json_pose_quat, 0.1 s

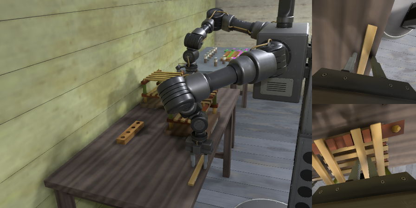R 503 -104 187, -1 0 -100, 7 -100 0, 21. L 311 328 14, 0 0 -100, -100 -6 0, 42. Base. Camera -25 1315 715, 44 -82 -37, -89 -45 -6
{"right": {"position": [0.503, -0.104, 0.187], "rotation": [0.000, -0.999, -0.035, 0.004], "gripper": 0.021}, "left": {"position": [0.311, 0.328, 0.014], "rotation": [0.000, 0.728, -0.686, -0.001], "gripper": 0.042}, "base": [0.000, 0.000, 0.000]}

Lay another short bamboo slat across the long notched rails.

{"right": {"position": [0.503, -0.103, 0.186], "rotation": [0.000, -0.999, -0.036, 0.003], "gripper": 0.000}}
